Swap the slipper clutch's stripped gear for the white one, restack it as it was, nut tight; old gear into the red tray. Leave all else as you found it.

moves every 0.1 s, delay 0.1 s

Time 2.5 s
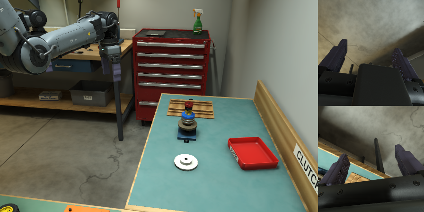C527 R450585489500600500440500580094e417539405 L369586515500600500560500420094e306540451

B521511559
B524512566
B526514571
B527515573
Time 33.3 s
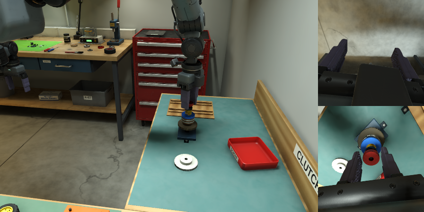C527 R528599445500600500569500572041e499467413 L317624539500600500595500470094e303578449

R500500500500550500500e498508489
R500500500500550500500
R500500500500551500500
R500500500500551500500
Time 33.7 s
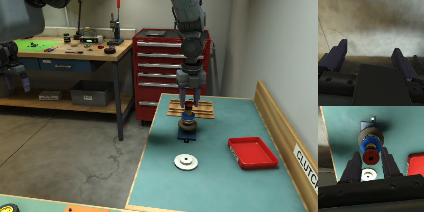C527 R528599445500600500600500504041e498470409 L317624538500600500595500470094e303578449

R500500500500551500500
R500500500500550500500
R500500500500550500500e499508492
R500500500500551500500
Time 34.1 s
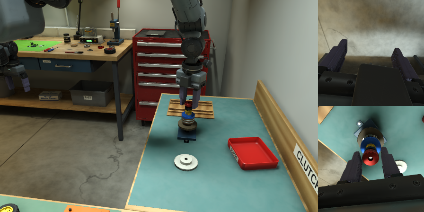C527 R528599445500600500573500432041e498472407 L317624539500600500595500470094e303578449

R500500501500551500500
R500500500500551500500
R500500500500550500500
R500500499500551500500e498508493
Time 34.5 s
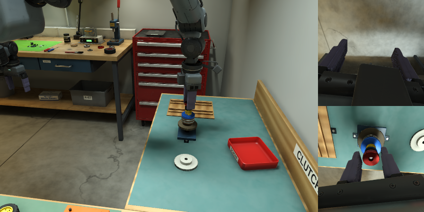C527 R528599445500600500503500400041e497475404 L317624539500600500595500470094e303578449

R500500500500551500500
R500500500499551500500
R500500500500550500500
R500500500500550500500
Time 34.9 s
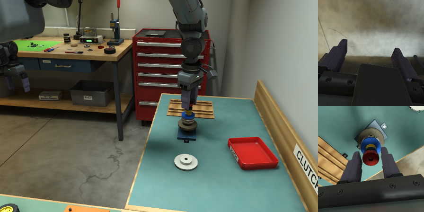C527 R528599445500600500432500427041e497478401 L317624539500600500595500470094e303578449

R500500500500551500500e499508495
R500500500500551500500
R500500500500551500500
R500500500500551500500
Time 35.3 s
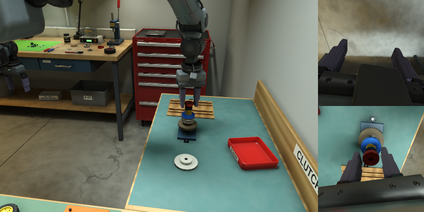C527 R528599445500600500400500496041e496480399 L317624539500600500595500470094e303578449

R500500500500551500500e498507494
R500500500500551501500
R500500500500550501500
R500500500500550500500
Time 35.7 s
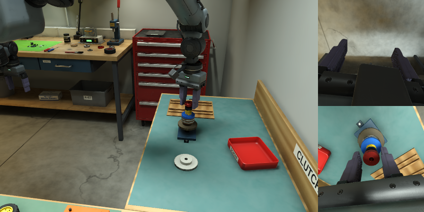C527 R528599445500600500427500568041e495483397 L317624539500600500595500470094e303578449

R500500500500551500500e498508495
R500500500500548500500
R500500500500529500500
R500500500500509500500
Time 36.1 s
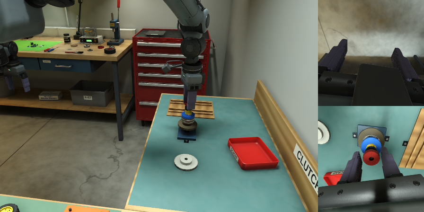C527 R528599445500600500490500599041e495486395 L317624539500600500595500470094e303578449

hold
R500500500500500500460
hold
hold
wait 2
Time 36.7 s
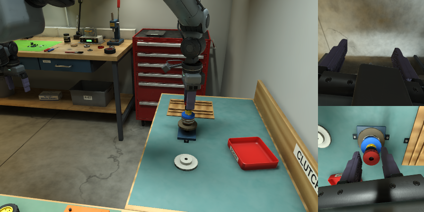C527 R528599445500600500493500600040e495486395 L317624539500600500595500470094e303578449

hold
hold
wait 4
R500500499500478500500
R500500499500456500500
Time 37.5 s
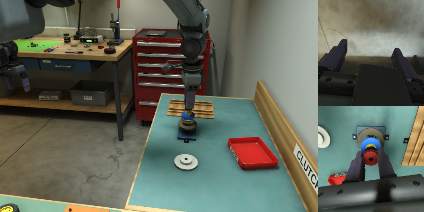C527 R528599445500600500493500600029e495486395 L317624539500600500595500470094e303578449

R500500499500450500500e501494503
R500500499500449500500
R500500499500449500500
R500500499500449500500e501495503
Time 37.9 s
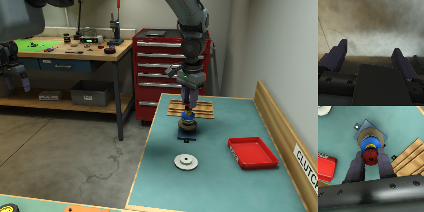C527 R528599445500600500422500563029e495483397 L317624539500600500595500470094e303578449

R500500499500449500500
R500500499500449500500
R500500499500449500500
R500500499500449500500
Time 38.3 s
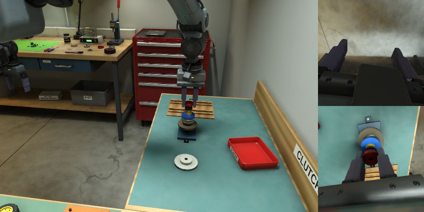C527 R528598445500600500400500500029e496481399 L317624539500600500595500470094e303578449

R500500499500449500500e500495502
R500500499500449500500
R500500499501449500500
R500500499501449500500
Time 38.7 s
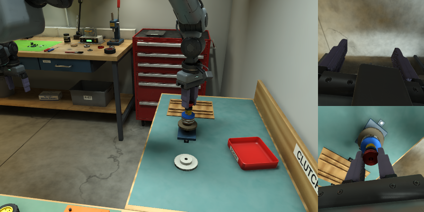C527 R528598445500600499429499429029e497479401 L317624539500600500595500470094e303578449

R500500499500449500500
R500500499501449500500e501496504
R500500499501449500500
R500500499501449500500
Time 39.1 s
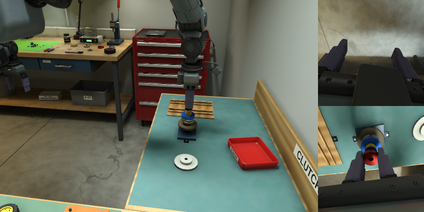C527 R528598445500600499500499400029e497476403 L317624539500600500595500470094e303578449

R500500499501450500500
R500500499500450500500
R500500499500449500500e500495503
R500500499500449500500
